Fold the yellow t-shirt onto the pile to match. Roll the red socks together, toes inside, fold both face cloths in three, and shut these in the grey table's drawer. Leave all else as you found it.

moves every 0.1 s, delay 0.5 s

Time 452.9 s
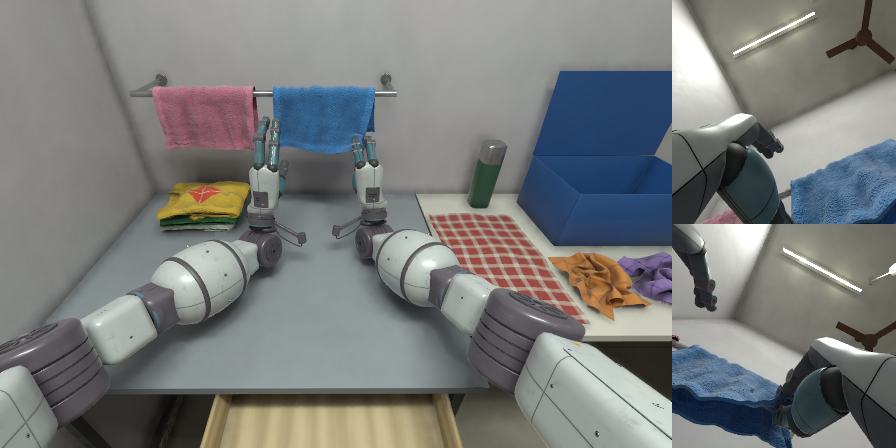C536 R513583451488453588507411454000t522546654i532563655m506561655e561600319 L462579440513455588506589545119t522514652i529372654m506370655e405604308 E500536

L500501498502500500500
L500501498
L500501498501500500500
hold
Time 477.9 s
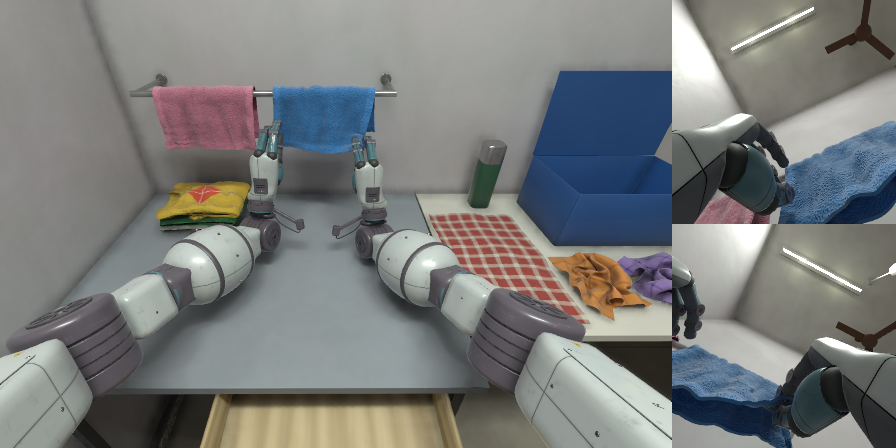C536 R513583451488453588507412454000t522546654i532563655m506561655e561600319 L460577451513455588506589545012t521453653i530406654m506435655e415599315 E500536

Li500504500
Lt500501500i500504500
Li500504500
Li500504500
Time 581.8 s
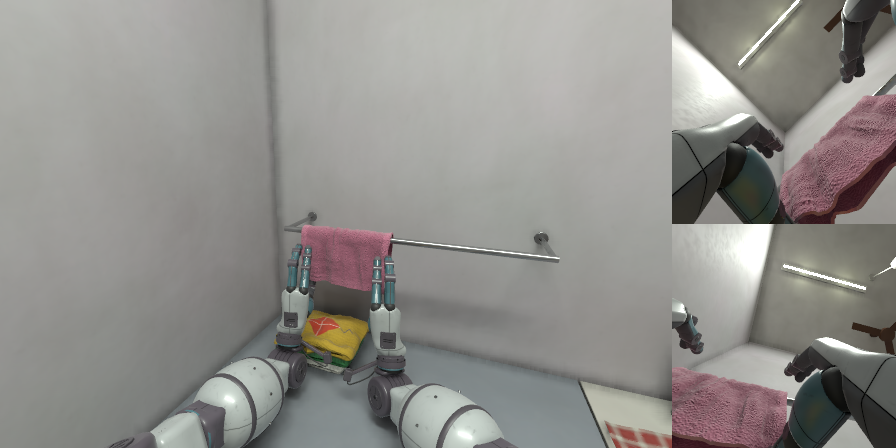C515 R525586438504448585497415448119t521486652i530628654m505630654e571608308 L479585457516448584509585551119t522514652i530371654m506369655e432608327 E509514

hold
hold
hold
hold
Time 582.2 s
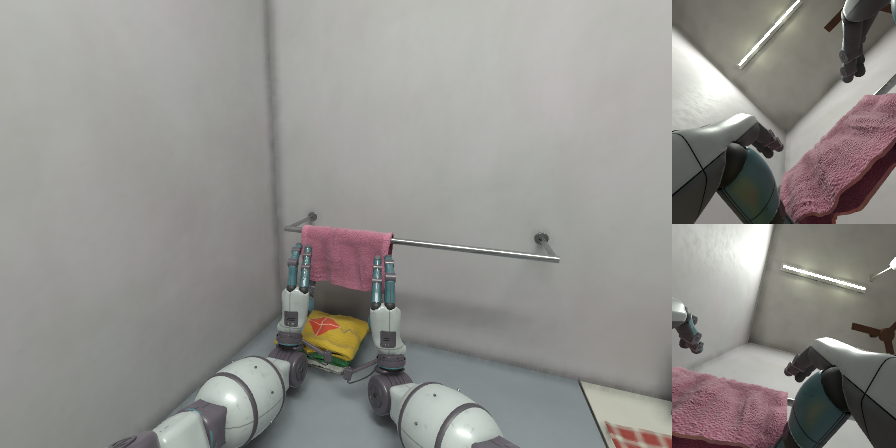C515 R525585439504447585497415447119t521486652i530628654m505630654e570608309 L479584457516447584510585552119t522514652i530371654m506369655e433607327 E509514

hold
hold
hold
hold
hold
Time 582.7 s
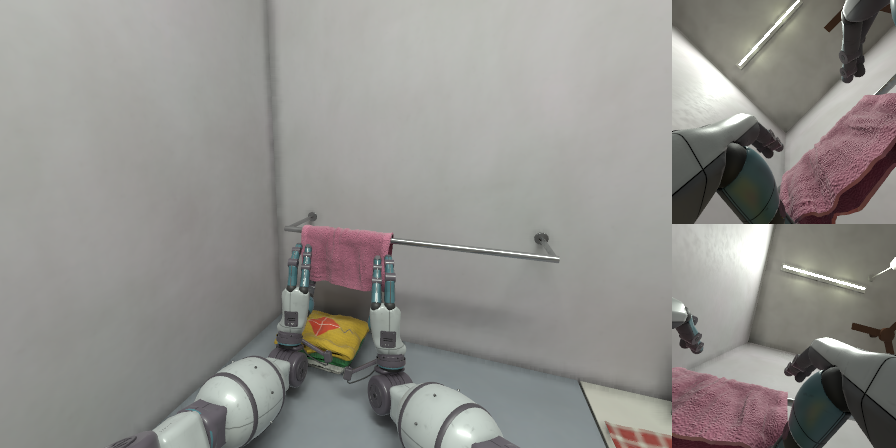C515 R525585439504447585498415447119t521486652i530628654m505630654e570608309 L479584457516447584510585552119t522514652i530371654m506369655e433607327 E509514

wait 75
L501500502
R500501500 L501500503
R501502501 L502500504
R501503501 L502500504
R500503501499500500500 L502499504
R500503501 L501498504
L501497503
R500501501 L501496502
hold
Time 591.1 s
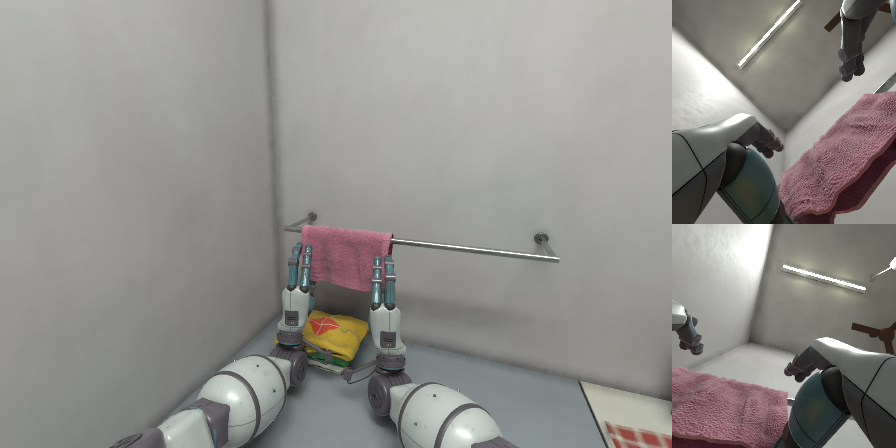C515 R525586439504447585498415447119t521486652i530628654m505630654e570608309 L479584458516447583510585552119t522514652i530371654m506369655e435607327 E509514

hold
hold
hold
hold
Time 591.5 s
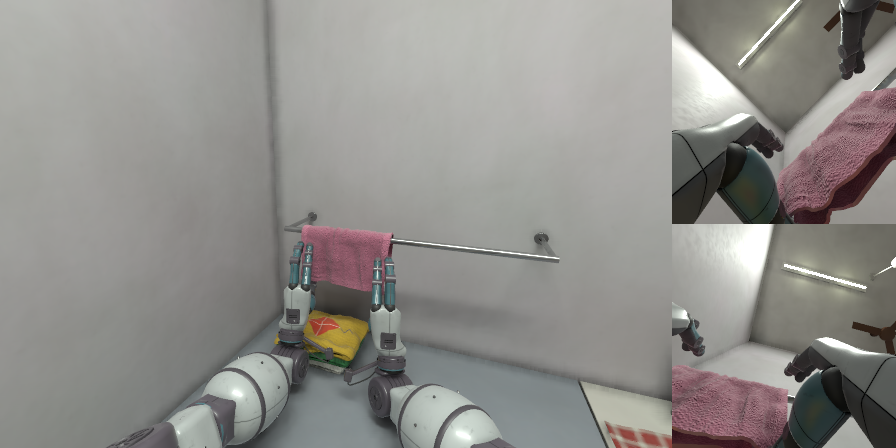C515 R526587439504448585498415448119t521486652i530628654m505630654e570608308 L480584460516447583510585552119t522514652i530371654m506369655e438605328 E509514

hold
hold
hold
hold
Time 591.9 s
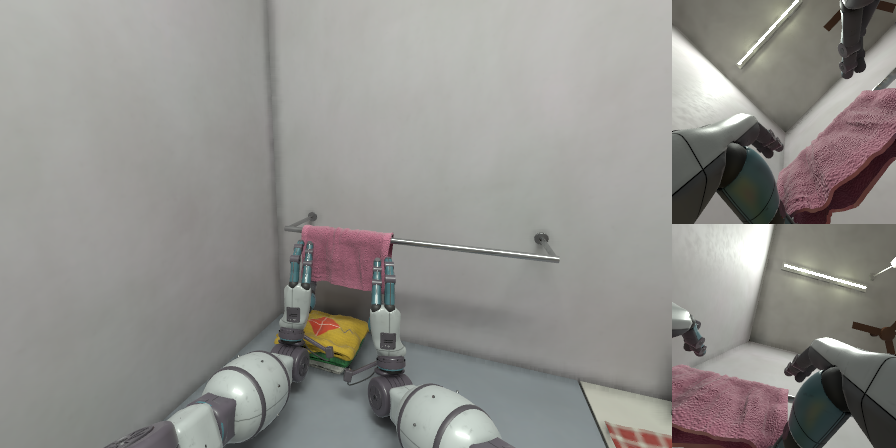C515 R525587439504448585498415448119t521486652i530628654m505630654e569608309 L480583460516447584510585552119t522514652i530371654m506369655e438605328 E509514

hold
hold
hold
hold
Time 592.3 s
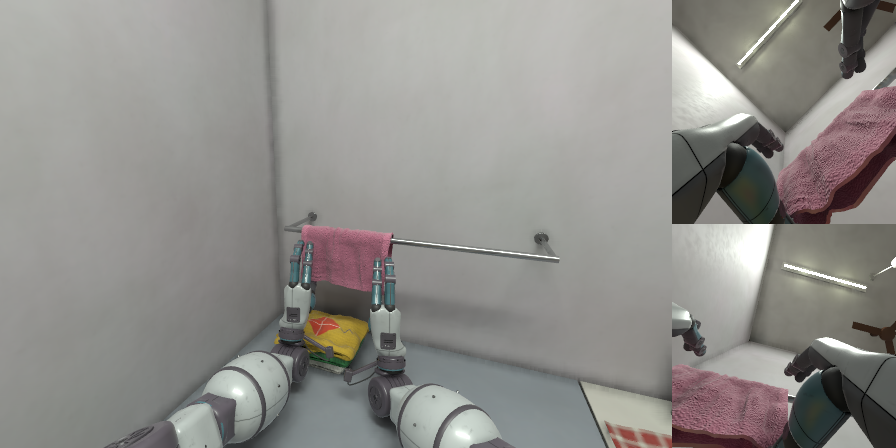C515 R526587439504448585498415448119t521486652i530628654m505630654e569608309 L480583460516447584510585552119t522514652i530371654m506369655e438605328 E509514

hold
hold
hold
hold
hold
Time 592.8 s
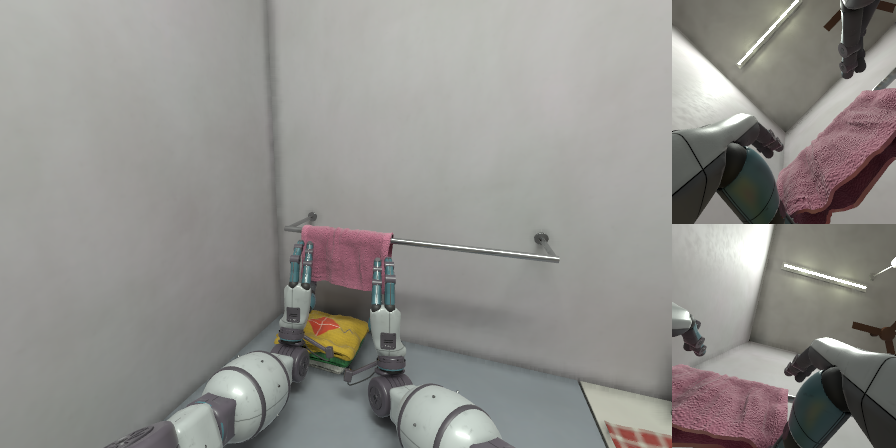C515 R526587439504448585498415448119t521486652i530628654m505630654e569608309 L480583460516447584510585552119t522514652i530371654m506369655e438605328 E509514

hold
Lt500493502i500504501m500502500
Lt500489502i500507501m500505500
Li500507501
L500499501i500505500m500504500
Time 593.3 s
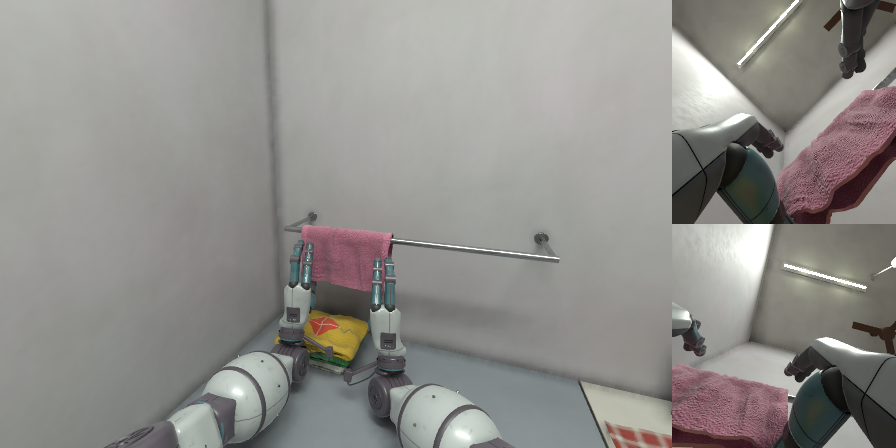C515 R526587439504448585498415448119t521486652i530628654m505630654e569608309 L480583460516447584510585552119t522514652i530371654m506369655e438605328 E509514

Lt499496500i500504500m500504500
L500499500i500504500m500504500
L499500499499500500500t500497500i500504500m500504500
L499501499t500497500i500504500m500504500
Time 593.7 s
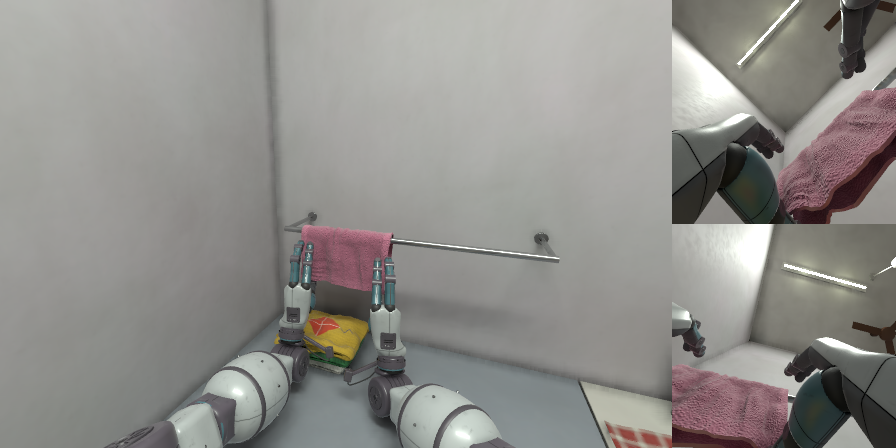C515 R526587439504448585498415448119t521486652i530628654m505630654e569608309 L480583460516447584510585552115t522509653i530375655m506371655e438605328 E509514

L498501498t500497500i500504500m500504500
Lt500497500i500504500m500505500
L499500499t500497500i500504500m500505500
L499500499t500497500i500504500m500505500
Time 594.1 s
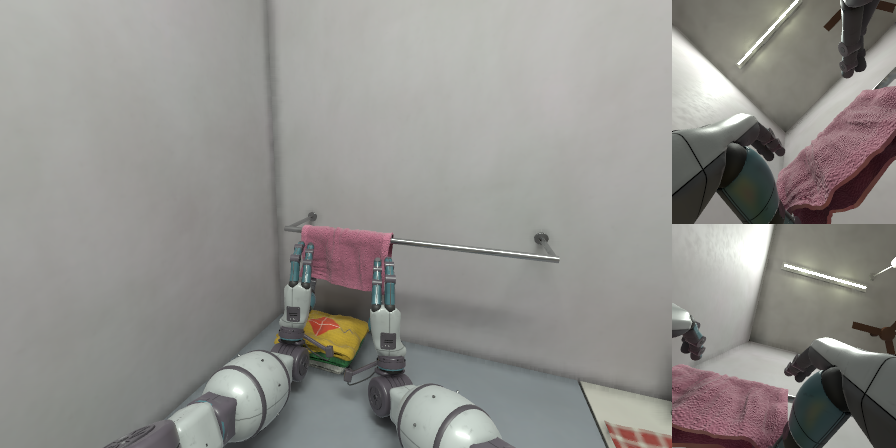C515 R526587439504448585498415448119t521486652i530628654m505630654e569608309 L480583460516447584510585552101t521501654i530381655m506377655e438605329 E509514

L499501498t500497500i500504500m500505500
L499501498499500500500t500497500i500504500m500505500
L499501499t500497500i500504500m500505500
L499501499t500497500i500504500m500505500
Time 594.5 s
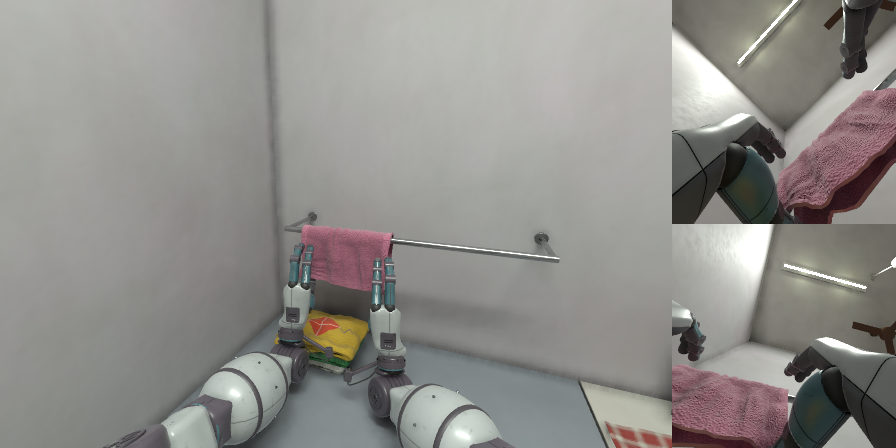C515 R526587439504448585498415448119t521486652i530628654m505630654e569608309 L480583459516448584510585551093t521498654i530386655m506382655e435606328 E509514

Lt500497500i500504500m500505500
L500501499t500497500i500504500m500505500
L499501499t500497500i500504500m500505500
L498501498t500497500i500504500m500505500
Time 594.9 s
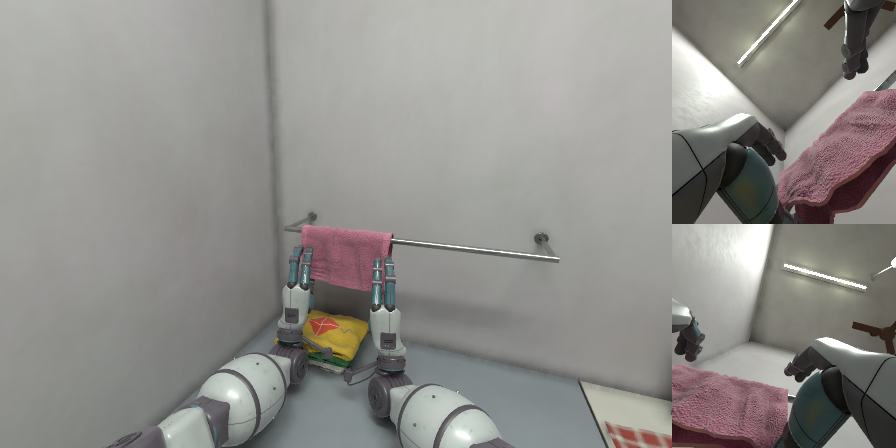C515 R526587439504448585498415448119t521486652i530628654m505630654e569608309 L479583459516448584510586551084t522495654i530391655m506388655e434607327 E509514

L498501499499500500500t500497500i500505500m500505500
L499500499t500497500i500505500m500505500
L500500499t500496500i500505500m500505500e494498500
L500500499t500496500i500505500m500505500
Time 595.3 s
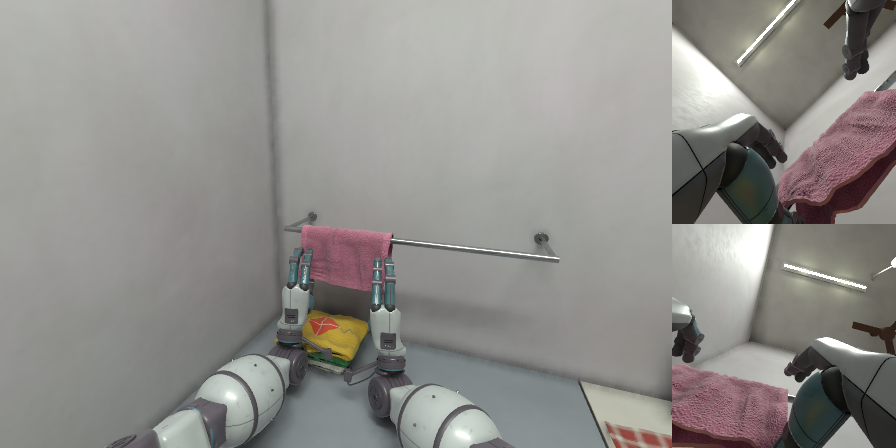C515 R526587439504448585498415448119t521486652i530628654m505630654e569608309 L479583459516449584510586550076t522491654i530396655m506394655e433607327 E509514

L499500499t500496500i500505500m500506500
R500500500 L499501499t500496500i500506500m500506500
Lt500496500i500506500m500506500
L499501499499500501500t500495500i500506500m500506500
